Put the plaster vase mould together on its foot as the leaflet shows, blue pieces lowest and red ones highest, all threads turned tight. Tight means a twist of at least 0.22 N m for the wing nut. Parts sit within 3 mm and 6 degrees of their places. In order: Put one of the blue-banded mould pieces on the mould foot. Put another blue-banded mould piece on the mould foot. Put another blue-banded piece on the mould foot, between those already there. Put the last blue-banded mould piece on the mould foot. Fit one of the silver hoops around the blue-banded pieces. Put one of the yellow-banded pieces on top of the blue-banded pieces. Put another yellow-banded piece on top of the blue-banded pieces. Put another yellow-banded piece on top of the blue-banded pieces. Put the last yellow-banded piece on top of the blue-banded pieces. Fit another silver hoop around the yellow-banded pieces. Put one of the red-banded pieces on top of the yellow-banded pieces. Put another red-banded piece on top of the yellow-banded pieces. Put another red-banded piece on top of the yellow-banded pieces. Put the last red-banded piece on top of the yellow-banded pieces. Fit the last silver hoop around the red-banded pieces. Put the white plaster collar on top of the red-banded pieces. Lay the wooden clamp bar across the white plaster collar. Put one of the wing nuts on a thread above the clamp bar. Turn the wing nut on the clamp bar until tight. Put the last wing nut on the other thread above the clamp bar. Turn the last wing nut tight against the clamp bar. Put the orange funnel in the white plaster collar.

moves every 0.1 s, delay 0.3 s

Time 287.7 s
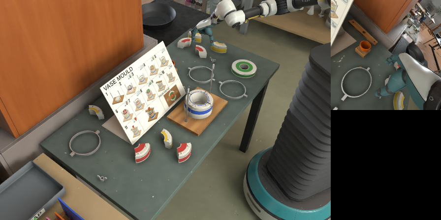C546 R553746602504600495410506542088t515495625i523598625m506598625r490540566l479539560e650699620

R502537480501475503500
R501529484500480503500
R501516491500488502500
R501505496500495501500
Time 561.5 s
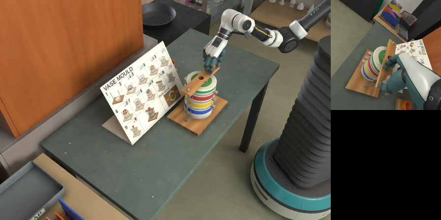C546 R559732537500600500430500428043t515518624i524575625m507575625r490540567l479539560e645717569

hold
Rt500499500
hold
hold
hold
Rm501501501
hold
hold
hold
Rm500501500
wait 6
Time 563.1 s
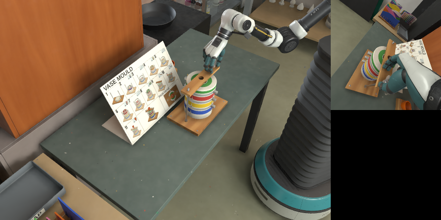C546 R559732537500600500430500428042t515518624i524575626m506576625r490540567l479539560e645717569

hold
hold
hold
hold
Ri500500501
hold
hold
hold
Ri501501500m500499500
hold
hold
Ri500502500
hold
hold
Ri500502500
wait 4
Rm500501500
hold
hold
Ri500501500
Ri500501499
hold
hold
Ri500499500
Ri500499501
hold
hold
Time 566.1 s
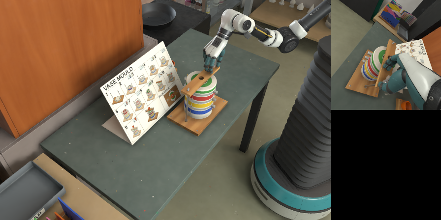C546 R559732537500600500430500428043t515518624i524576625m506576625r490540567l479539560e645717569

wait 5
Ri500499500
R501497500
R501494500
R501490499
R502488499
R502487499i500501500m500499500
R502488499
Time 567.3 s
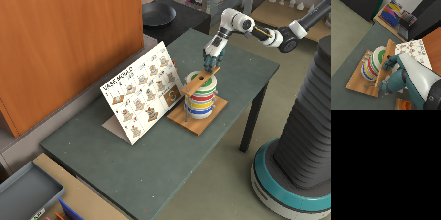C546 R559731537500600500430500428042t515518624i524575625m506576625r490540567l479539560e644717569

R501489500500495500500
R501493502500483500500
R501496505500472500500
R501498506500467500500
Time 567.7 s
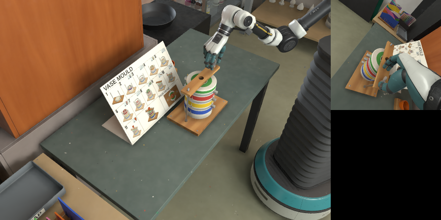C546 R559727537500600500432500427042t515518624i524576625m506575625r490540567l479539560e642716569

R502498506500466500500
R502498505500466500500
R502498505500466500500
R502498505500466500500
